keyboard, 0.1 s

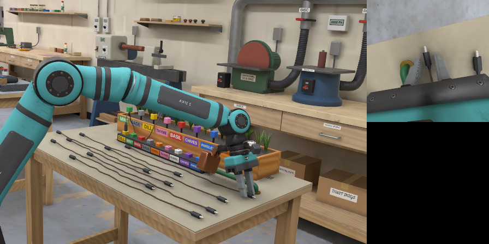R 232 490 1235, 25 93 -25, -72 0 -70, 28. Camera 505, 1 22 98, 100 -6 0

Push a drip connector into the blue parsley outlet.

> x28
